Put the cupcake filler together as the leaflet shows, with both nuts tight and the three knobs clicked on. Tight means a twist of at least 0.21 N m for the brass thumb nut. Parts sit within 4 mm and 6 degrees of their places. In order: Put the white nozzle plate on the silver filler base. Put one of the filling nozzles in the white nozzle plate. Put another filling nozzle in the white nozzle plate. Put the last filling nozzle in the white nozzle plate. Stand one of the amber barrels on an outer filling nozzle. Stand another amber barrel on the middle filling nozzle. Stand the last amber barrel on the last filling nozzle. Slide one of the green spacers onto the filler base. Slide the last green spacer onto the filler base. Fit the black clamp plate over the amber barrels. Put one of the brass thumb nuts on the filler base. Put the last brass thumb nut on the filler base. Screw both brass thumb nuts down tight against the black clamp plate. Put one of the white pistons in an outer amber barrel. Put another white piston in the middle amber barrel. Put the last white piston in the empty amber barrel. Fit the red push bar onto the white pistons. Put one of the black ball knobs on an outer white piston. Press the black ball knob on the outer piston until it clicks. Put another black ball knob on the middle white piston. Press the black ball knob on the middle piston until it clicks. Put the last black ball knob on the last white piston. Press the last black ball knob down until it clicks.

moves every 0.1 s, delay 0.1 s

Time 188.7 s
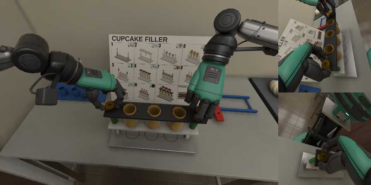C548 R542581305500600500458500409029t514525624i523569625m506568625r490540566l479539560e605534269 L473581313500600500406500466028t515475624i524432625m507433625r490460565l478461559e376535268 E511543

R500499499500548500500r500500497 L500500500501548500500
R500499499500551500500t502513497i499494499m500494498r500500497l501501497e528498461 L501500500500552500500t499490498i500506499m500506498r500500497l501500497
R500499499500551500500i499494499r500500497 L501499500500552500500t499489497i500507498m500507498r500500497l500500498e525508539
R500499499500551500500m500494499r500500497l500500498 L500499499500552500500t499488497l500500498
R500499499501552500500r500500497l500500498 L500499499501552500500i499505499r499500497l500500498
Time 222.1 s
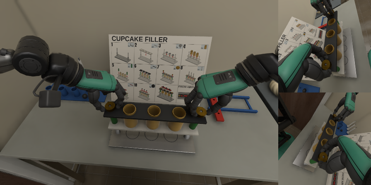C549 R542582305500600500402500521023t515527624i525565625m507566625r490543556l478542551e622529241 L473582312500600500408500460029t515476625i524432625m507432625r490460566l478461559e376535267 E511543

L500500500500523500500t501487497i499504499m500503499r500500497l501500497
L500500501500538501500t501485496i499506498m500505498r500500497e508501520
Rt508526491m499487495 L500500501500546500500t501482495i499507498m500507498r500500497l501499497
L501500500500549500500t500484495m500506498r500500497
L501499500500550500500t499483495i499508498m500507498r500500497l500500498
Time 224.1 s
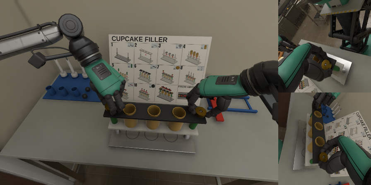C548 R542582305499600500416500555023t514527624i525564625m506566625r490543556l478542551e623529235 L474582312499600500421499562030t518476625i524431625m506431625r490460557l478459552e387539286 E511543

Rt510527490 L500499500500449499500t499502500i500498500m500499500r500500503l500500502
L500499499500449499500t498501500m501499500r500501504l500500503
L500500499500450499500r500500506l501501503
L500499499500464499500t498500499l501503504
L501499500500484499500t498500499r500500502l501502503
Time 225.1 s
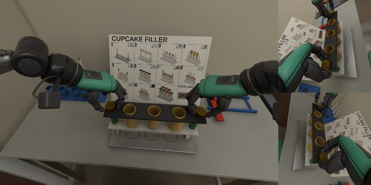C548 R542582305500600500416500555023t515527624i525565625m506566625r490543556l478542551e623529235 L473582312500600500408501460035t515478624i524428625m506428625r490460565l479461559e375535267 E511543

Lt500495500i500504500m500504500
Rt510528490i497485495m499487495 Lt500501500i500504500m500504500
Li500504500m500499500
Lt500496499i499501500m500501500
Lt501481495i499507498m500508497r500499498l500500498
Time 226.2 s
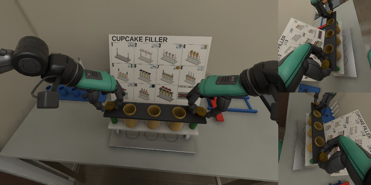C548 R542582305500600500420500560023t515527624i524565625m506566625r490543556l478542551e623529234 L473582312500600500406500466024t517473624i524434625m506434625r490460562l479460556e376535267 E511543

R501499501t508526490 L500501501500547500500t499470488i498516494m500513494l500500498
Rt504524491i497487495 L501500500500535500500t498468487i497519493m501515494r500499497l500500498
L501500499500516500500t497466485i497521492m501516493l500499498
Rt503523492i497488496 L500500499500504500500t496466485i497520493r500499498l500499498
Lt495467485m500514494r500499499
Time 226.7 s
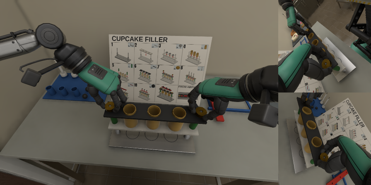C549 R542582304500600499435500576021t520528624i524563625m506567625r490543556l478542551e624529233 L473582313500600500404500527022t521471624i524433625m506435624r490459558l478460553e381537278 E511543

Rt503524491m500486494 Lt494468486i497519493r500499499l500499499
R503500502501502500500 L500500499500501500500t494470487i498518494m500513495r500499499
R503500501500512499500e500495501 L500500499500511500500
R503500501499527499500t502524491 L500500499500526500500t493471488r500498499
R503500502500526499500 L500500499500525501500e512501518
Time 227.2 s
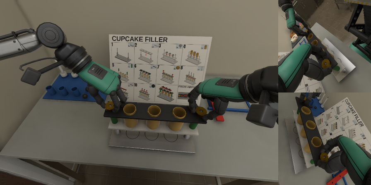C548 R542582305500600500439500579022t518529624i524564625m507568625r490543556l478542551e624528234 L473582313500600500406500533022t519471624i525433625m505435625r490458556l478458551e382537279 E511543

Rt500522492i498487496m498483493 L500500499500513501500t493473489i497517495m501513495
hold
Rt499523491i498489496m498483493 Lt493474490i497517495m501512495
R506500503500502499500t499521493i498490497m499484494 L500500499t493475490i497516495
Rt500510498i499496499m500493498 L500500499500512501500
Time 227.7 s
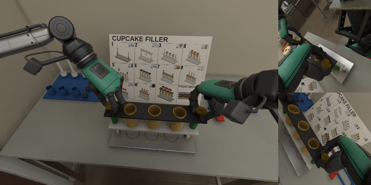C549 R541582304500600500458500591019t519531623i524561625m506568625r490543556l478542551e623527235 L474581313501600500415501553022t517471624i525433625m505434625r490456556l478458551e386537284 E511543

Rt501500500i500501500m501500500 L500500499500526501500
R506500502t500499500i500501500m500501500 L500500499500525501500
Rt500499500i500501500m499501500 L500500499500513501500
Rt498499499i499500499m499502499
Rt498497499i499501499m500504499
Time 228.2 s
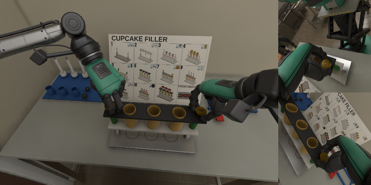C549 R542582305500600499459500591025t521528624i525566626m507570625r490543556l478542551e623526235 L473581312500600500432500574023t517471624i524433625m505435625r490456556l478458551e390539289 E511543

Rt496493500i499507499m500505500r500498503l501498502 Lt493474490m501511495
Rt495492501i499508500m500503501r500499503l500499503
Rt496495501i499507500m500500501r500498506l501498506 L499500499500511500500
Ri500502500r500499504 L499500499500526500500
Rt499500500i500499500l500500503 L499500499500527500500
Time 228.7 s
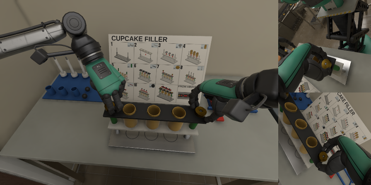C549 R542582305500600500459500591039t516520624i523574625m506574625r490542560l478540555e623527235 L473581313500600500436500577023t517471624i524433625m505435624r490456556l478458551e391539290 E511543

Rr500500502l500500502 Lt492473489i498517494m501512495
Rr500500502l500500502
Rr500500502 Lt500474491i498518494m501509497
Rr500500502 L495499499501501501500t507481494
L495499499t505491498i499508498m500503499
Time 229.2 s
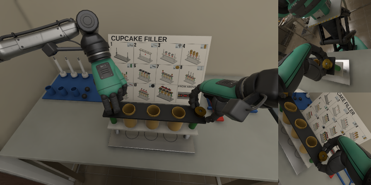C549 R542582305500600500459500591039t515520624i523574625m507573625r490541564l478539559e622527235 L474581312501600499456501590015t503466621i524434625m506438624r490456556l478458551e396540295 E511543

Lt501501500i499500500m499500500
Rr500499501 Lt500501500i499499500m500499500
Lt501502500i500498500m500498500
Lt501502500i500498500m501498499
Lt502502500i500497500m500498499
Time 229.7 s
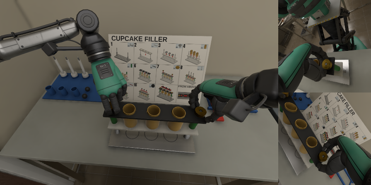C549 R542582305500600500459500591038t515520624i523574625m507573625r490540566l479540559e623527235 L474581312500600500457500590022t502469622i524432625m505434625r490456556l478458551e396540295 E511543

Lt507508502i500495500m501494500r500501502l500500502
Lt512510502i500497500m501493500r500502506l501502505
Lt513509502m501494501r500502504l500501503
Lt506503501m500498501r500502506l501502505
R500495500 L500496500r500501505
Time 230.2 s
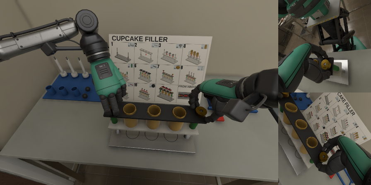C549 R542582305500600500459500591038t515520624i523574625m507573625r490540566l479540559e623527235 L473581312500600500457500590039t514480624i524427625m506426625r490458560l478460555e396540295 E511543

R500489500 L500489500m500501500r500501505
R503483503500499500500 L498481503500499500500r500500502l500500502
R506480506500497501500 L495476508500498500500r500500501
R512488513500492501500 L492481514500493500500e497490498
R518505519500486500500 L489493518500486500500
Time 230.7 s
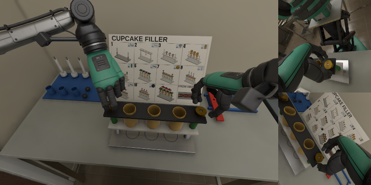C549 R543575306500600500457500590038t515520624i523574625m507573625r490540566l479540559e623525234 L472574314500600500455500589039t515480624i524427625m506426625r490460566l479461559e396538295 E511543

R523518524500482500500 L486502523500481500500
R526522527500481500500 L484506526500480500500
R527523528501481500500 L483506528500481500500
R527523528501481500500 L482506528500481500500
R527523527501481500500 L482505528500481501500
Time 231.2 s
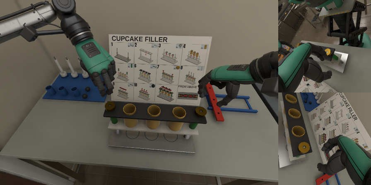C549 R555583319500600499432500574038t515520624i523574625m507573626r490540566l479540559e623529235 L465574326500600500430501572039t515480624i524427625m506426625r490460566l478461559e391537291 E511543

R526522527501480500500 L483505528501481501500
R526523527501480500500 L483506528501481500500
R527523528501480500500 L482506528500480500500
R527523528500481499500 L482505528500481500500
R527523528501481499500e482511534 L482505528501481500500
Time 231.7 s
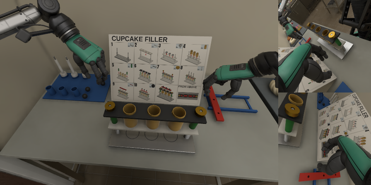C548 R569595333499600499411500545038t515520624i523574625m507573625r490540566l479540559e619534247 L455577341500600499410500543039t515480624i524427625m506426625r490460566l478461559e388538288 E511543

R526522527501481500500e477511536 L482506527501481500500e497497497
R525521525501481500500 L482506527501481500500
R520523520501485499500 L483505528501481500500
R514529513501491499500 L483506527500480501500
R509527508500496499500 L483505527500480501500
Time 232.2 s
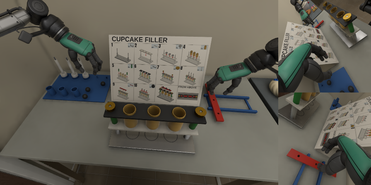C548 R582608346499600500401499514038t515520624i523574625m507573625r490540566l479540559e607542266 L446581356501600500400501509039t515480624i524427625m506426625r490460566l478461559e388538287 E511543

R504522503500499499500 L483504527501481500500
R501512500 L482505528501481500500
R501504500 L482505528501481500500
R500500500 L482505527501481500500
L483505527501481500500
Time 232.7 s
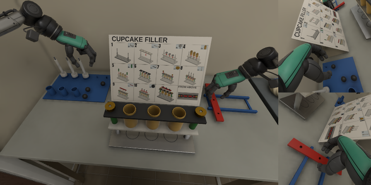C548 R584617348500600500401500510038t515520624i523574625m507573625r490540566l479540559e602547270 L437584370500600499404500473039t515480624i524427625m506426625r490460566l478461559e389538288 E511543

L483505528501481501500
L483505528501481501500
L483505528501481500500e507497508
L482505527500481500500
L483504526501481501500
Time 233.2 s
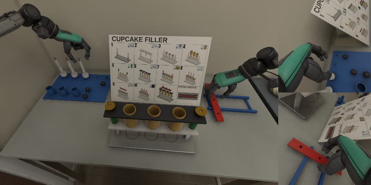C548 R584617348500600500401500510038t515520624i523574625m507573625r490540566l479540559e602547270 L427587385501600500419500441039t515480624i524427625m506426625r490460566l478461559e392538292 E511543

L485505525501481501500
L488510521501484500500
L491519515501490500500
L494523509500495501500
R500500500 L498520504
